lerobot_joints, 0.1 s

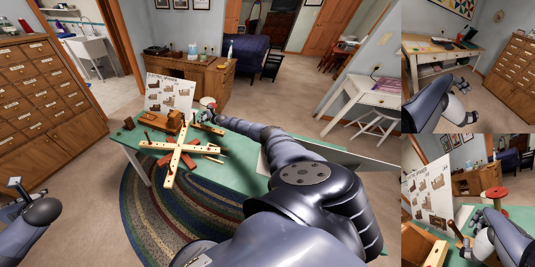R joints 44 50 -58 54 -121 7 -100, 716 -461 77, 62 53 -57, 65 -76 0, 14, tips 17 26 106, 17 68 108, 6 43 74, -10 40 66, -22 39 59. L joints 39 46 -57 104 -7 -91 157, 617 339 159, 82 0 -57, 0 -100 0, 49, tips 15 -15 124, 24 -78 126, 6 -78 125, -10 -40 66, -21 -39 59. Torso joints 747. Base. Head -36 45. Camera 116 -48 661, 57 -41 -71, -59 -81 0
{"right_j1.pos": 43.9, "right_j2.pos": 50.1, "right_j3.pos": -58.0, "right_j4.pos": 54.0, "right_j5.pos": -121.2, "right_j6.pos": 6.9, "right_j7.pos": -100.4, "right_grip.pos": 15, "right_thumb_x.pos": 16.9, "right_thumb_y.pos": 26.3, "right_thumb_z.pos": 106.1, "right_index_x.pos": 17.1, "right_index_y.pos": 67.6, "right_index_z.pos": 107.8, "right_middle_x.pos": 6.1, "right_middle_y.pos": 43.4, "right_middle_z.pos": 74.2, "right_ring_x.pos": -10.1, "right_ring_y.pos": 40.4, "right_ring_z.pos": 65.8, "right_little_x.pos": -21.6, "right_little_y.pos": 39.4, "right_little_z.pos": 59.0, "left_j1.pos": 38.6, "left_j2.pos": 46.4, "left_j3.pos": -56.9, "left_j4.pos": 104.5, "left_j5.pos": -6.7, "left_j6.pos": -90.6, "left_j7.pos": 157.2, "left_grip.pos": 51, "left_thumb_x.pos": 15.0, "left_thumb_y.pos": -14.7, "left_thumb_z.pos": 124.3, "left_index_x.pos": 23.6, "left_index_y.pos": -78.5, "left_index_z.pos": 125.8, "left_middle_x.pos": 5.9, "left_middle_y.pos": -78.0, "left_middle_z.pos": 125.4, "left_ring_x.pos": -9.8, "left_ring_y.pos": -40.4, "left_ring_z.pos": 65.6, "left_little_x.pos": -21.5, "left_little_y.pos": -38.9, "left_little_z.pos": 59.2, "t1.pos": 747.4, "forward.pos": 0.0, "left.pos": 0.0, "turn_left.pos": 0.0, "pan.pos": -35.9, "tilt.pos": 45.0}

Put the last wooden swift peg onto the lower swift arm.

{"right_j1.pos": 43.7, "right_j2.pos": 48.8, "right_j3.pos": -56.7, "right_j4.pos": 52.8, "right_j5.pos": -122.8, "right_j6.pos": 7.0, "right_j7.pos": -100.2, "right_grip.pos": 15, "right_thumb_x.pos": 16.9, "right_thumb_y.pos": 26.3, "right_thumb_z.pos": 106.0, "right_index_x.pos": 17.6, "right_index_y.pos": 68.2, "right_index_z.pos": 107.5, "right_middle_x.pos": 6.5, "right_middle_y.pos": 43.1, "right_middle_z.pos": 74.2, "right_ring_x.pos": -9.8, "right_ring_y.pos": 40.2, "right_ring_z.pos": 65.0, "right_little_x.pos": -21.3, "right_little_y.pos": 39.4, "right_little_z.pos": 59.1, "left_j1.pos": 38.6, "left_j2.pos": 46.4, "left_j3.pos": -56.9, "left_j4.pos": 104.4, "left_j5.pos": -6.7, "left_j6.pos": -90.5, "left_j7.pos": 157.2, "left_grip.pos": 50, "left_thumb_x.pos": 15.0, "left_thumb_y.pos": -14.3, "left_thumb_z.pos": 124.2, "left_index_x.pos": 23.7, "left_index_y.pos": -78.6, "left_index_z.pos": 125.8, "left_middle_x.pos": 5.9, "left_middle_y.pos": -78.0, "left_middle_z.pos": 125.3, "left_ring_x.pos": -9.8, "left_ring_y.pos": -40.4, "left_ring_z.pos": 65.5, "left_little_x.pos": -21.0, "left_little_y.pos": -39.2, "left_little_z.pos": 59.3, "t1.pos": 747.3, "forward.pos": 0.0, "left.pos": 0.0, "turn_left.pos": 0.0, "pan.pos": -35.8, "tilt.pos": 45.0}
